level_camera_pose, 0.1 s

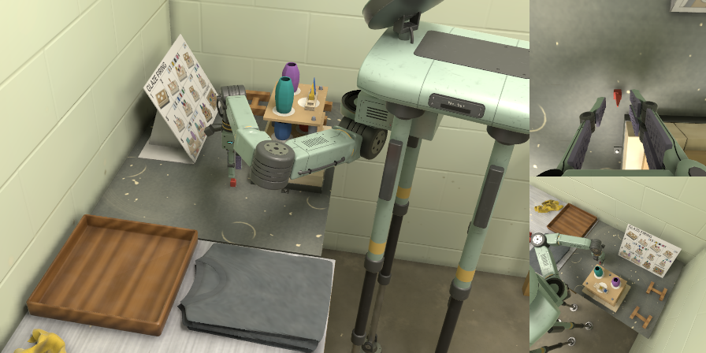R -64 1091 1539, 0 100 0, 14 0 99, 38. Base. Camera 1158, 2 59 81, 100 -3 0
R484773635500600500514500599038 B500500500

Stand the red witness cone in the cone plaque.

R484780635500600500514500599038
